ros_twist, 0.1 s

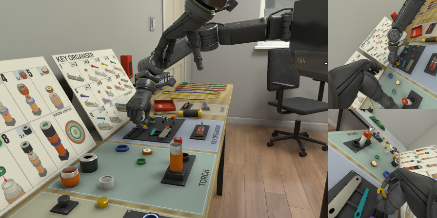R 628 -70 36, 0 0 -100, 50 87 0, 7, tips 15 24 91, 15 52 92, 6 37 56, -8 34 51, -18 34 46. L 541 93 242, 0 0 -100, -72 70 0, 81, tips 13 10 103, 18 -89 104, 3 -90 105, -11 -90 102, -24 -88 86. Base. Camera 661 693 307, -12 -95 -27, -99 13 -1

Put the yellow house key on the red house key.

right_twist: {linear: {x: -0.132, y: 0.004, z: -0.003}, angular: {x: 0.03, y: 0.04, z: -0.92}}
right_gripper: {position: 0.003}
right_thumb: {thumb_x: 0.000, thumb_y: 0.000, thumb_z: 0.000}
right_index: {index_x: 0.000, index_y: 0.000, index_z: 0.000}
right_middle: {middle_x: 0.000, middle_y: 0.000, middle_z: 0.000}
right_ring: {ring_x: 0.000, ring_y: 0.000, ring_z: 0.000}
right_little: {little_x: 0.000, little_y: 0.000, little_z: 0.000}
left_twist: {linear: {x: -0.002, y: -0.003, z: 0.001}, angular: {x: 0.00, y: 0.00, z: 0.00}}
left_gripper: {position: 0.081}
left_thumb: {thumb_x: 0.000, thumb_y: 0.000, thumb_z: 0.000}
left_index: {index_x: 0.000, index_y: 0.000, index_z: 0.000}
left_middle: {middle_x: 0.000, middle_y: 0.000, middle_z: 0.000}
left_ring: {ring_x: 0.000, ring_y: 0.000, ring_z: 0.000}
left_little: {little_x: 0.000, little_y: 0.000, little_z: 0.000}
cmd_vel: {linear: {x: 0.000, y: 0.000}, angular: {z: 0.00}}
